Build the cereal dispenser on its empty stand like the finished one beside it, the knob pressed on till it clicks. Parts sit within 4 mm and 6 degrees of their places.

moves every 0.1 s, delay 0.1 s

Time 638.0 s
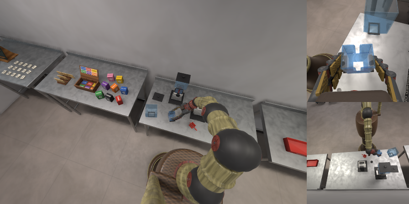C561 R552759360440579492492504600073e573623302

R536498502491515485500
R543493501490520483500
R547487500491523481500
R549477499493524480500
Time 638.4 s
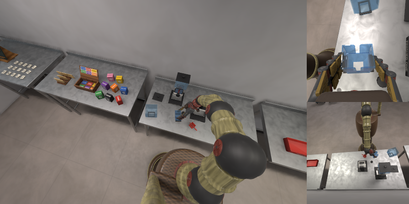C561 R568758361458591495522516596073e574614299

R549468498495525480500
R548460497497526481500
R546454497500526483500
R544448498502526484500
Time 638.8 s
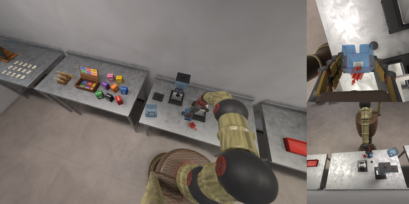C561 R589742360483598503560508580073e573597291

R542446498504526486500
R540445500507527487500
R539446503510527489500
R536452506512526491500
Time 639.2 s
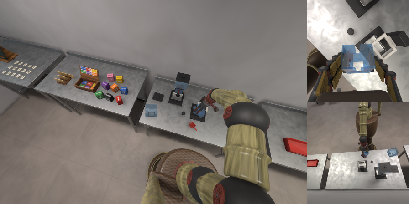C561 R608717362507598519588485545073e570581278

R532461509513525494500
R528472513514523497500
R524480517516520500500
R520487520518520503500
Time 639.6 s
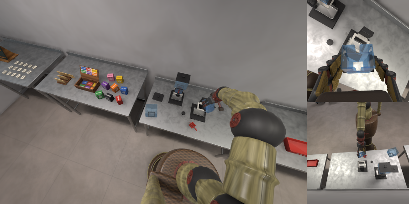C561 R619707368517593533596477514073e569577271

R517489522521521505500
R512492520521520507500
R507496516519517509500e503511499
R503502510514511507500
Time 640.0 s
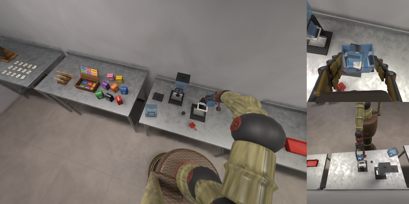C561 R625704377521582554597491477073e570580269

R501508505509506505500
R498511504506503503500
R498514502505503503500
R499519501504502502500
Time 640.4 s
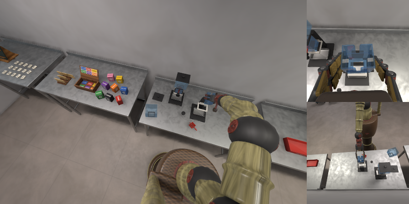C561 R624709379520578559596497472073e571585270

R500524499503501501500
R500526499502501501500
R500528499
R500531499501501500500
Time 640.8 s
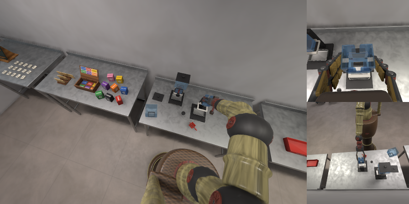C561 R624722379519577561595499470073e574591275

R500529499
R499521499
R499509498501500500500
R499501498
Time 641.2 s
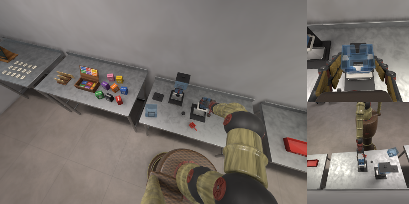C561 R624732378520577561595500469073e576597278

hold
R500498499
hold
hold
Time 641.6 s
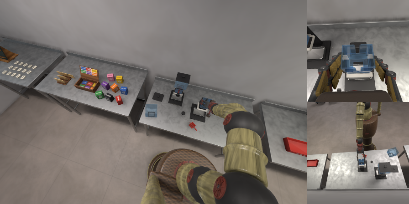C561 R624732378520577561595500469073e577597279

hold
R499498499
hold
R499498499
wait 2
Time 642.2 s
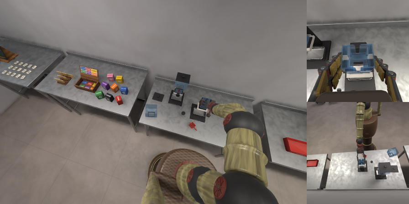C561 R624732379520577561595500469073e577597279

R501501499
R502503499
R502507499500501499500
R501509499
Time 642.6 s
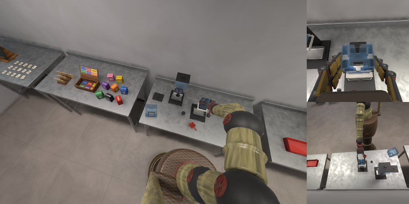C561 R625735379521577561595499469073e577598280

R500512498
R499512498
R500512499
R500512499
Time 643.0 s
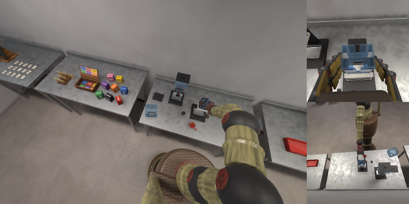C561 R625740379521577561595499469073e578602282

R500509499e506508509
R499506499e506505508
R499503498
R499502498
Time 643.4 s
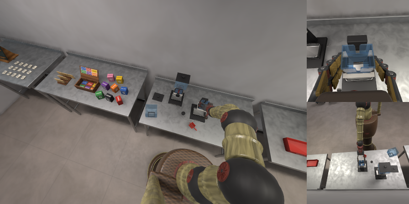C561 R625745378521577561595499469073e580605284

hold
hold
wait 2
R500499499500500500519
hold
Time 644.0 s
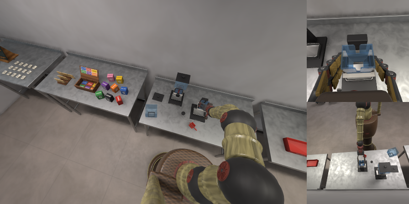C561 R625745379521577561595499469073e580606284

hold
hold
hold
hold
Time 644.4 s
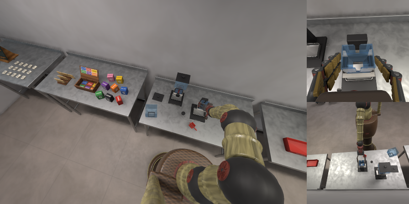C561 R625745379521577561595499469092e580606284

R499496497
R498492494
R496485488
R494476481
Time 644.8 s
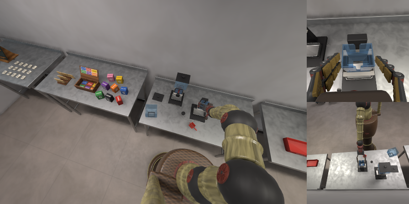C561 R623741375521577561595499469092e578603281

R493471478
R493473478
R495485480498499501500
R498503480494497501500
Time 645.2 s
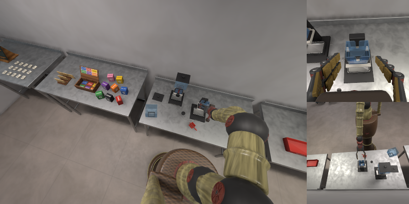C561 R622732368520577560595499469092e577592276

R502519475489495501500
R507528466485494500500
R513530457483494498500
R520530449482494496500
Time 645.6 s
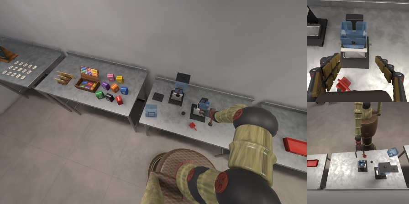C561 R624744353516588545597493478092e584590281

R528527446482494493500
R536524447483494490500
R537518457486495489500
R532511471491495489500
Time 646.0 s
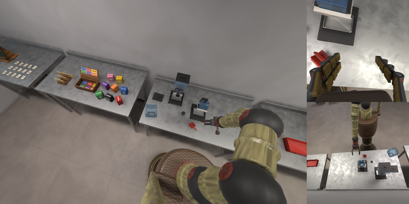C561 R638755332524594525597478490092e590596279

R528506482495495490500e499518489
R525505484496495491500
R522504489498495492500e505512496
R515501495500495494500e506508500
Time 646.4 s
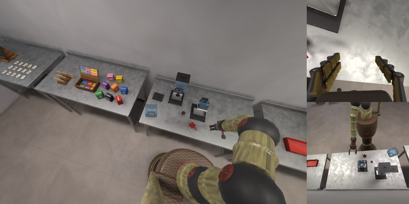C561 R649757326533592522594466499092e590601274

R510501498501495496500e506506501
R509501499501496496500
R508501499501496496500e506507500
R507501498501496497500e509503504
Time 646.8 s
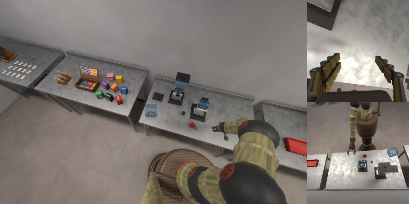C561 R654758326537589526592461505092e591604273

R508501499502496497500e510504503
R505503500503495498500e509506502
R501503503503494499500e508506501
R499502504504493500500
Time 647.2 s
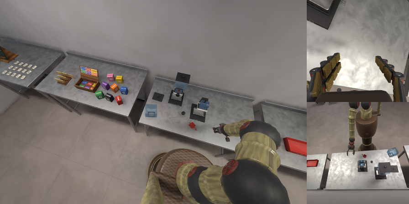C561 R656760327537587532590458510092e595605273

R499502504504493500500
R498503503504493500500
R491506505506491502500
R480509508508487507500
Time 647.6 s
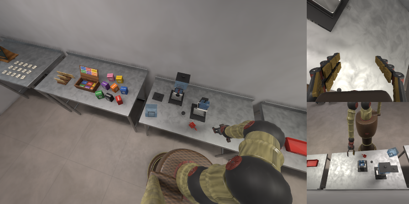C561 R655762329532585542589458518092e601606275

R467511507509483512500
R454512501509481517500
R444512492507482520500
R442510484504483521500
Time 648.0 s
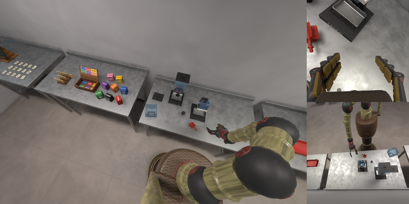C561 R637768329500583556590475536092e616608278

R447507480502485519500
R458504479500489516500
R469502482498492512500
R480500487498494508500
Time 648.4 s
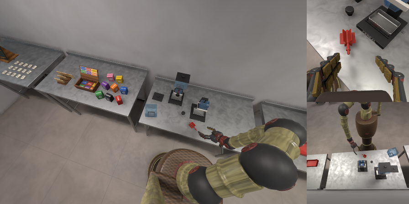C561 R618770322472580553586496551092e626611278

R488499492499496505500
R494499496
R498499499
hold
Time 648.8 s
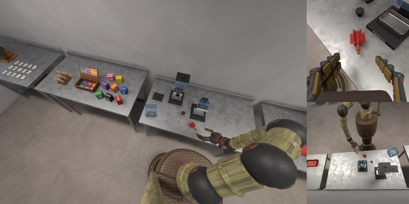C561 R615771320466579552584501554092e627612277

hold
R498501502500500500460
R496505505500500500460
R494510508500500499460
R492513511
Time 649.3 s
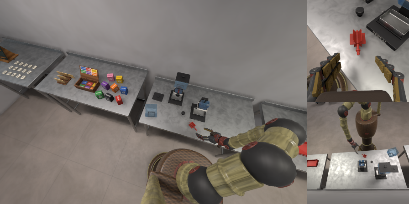C561 R614773322466579551584501554091e627615280

R492515512
R491516512500499499460
R492516511500499499460
R492515510500500500467
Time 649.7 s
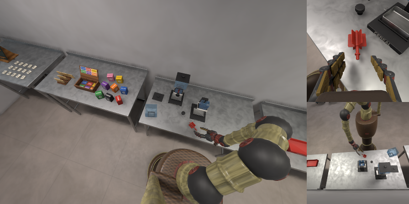C561 R611781327466579551583500555061e625622285

R494511507
R495507505
hold
hold
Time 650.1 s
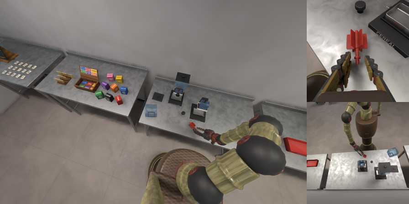C561 R609785330466579551583500555037e623626287

R499498499
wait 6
R498498499500500500473
hold
hold
